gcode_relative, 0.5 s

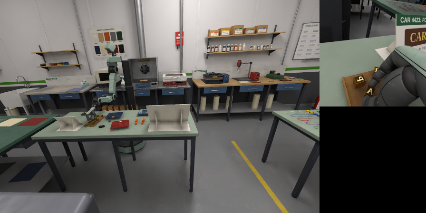R 310 646 33, -18 33 -93, 87 49 0, 10, tips 20 35 149, 21 76 150, 8 52 89, -13 48 79. Base. Camera -248 2131 730, -14 -91 -38, -98 18 -6

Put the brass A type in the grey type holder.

G91 G1 X0.0 Y0.2 Z7.7 A0.0 B0.0 C0.0 S0.0
M100 (thumb) 1.1 12.8 -3.9
M100 (index) 2.4 -14.7 -4.9
M100 (middle) 0.4 -0.2 -5.2
M100 (ring) 0.0 0.1 -4.0
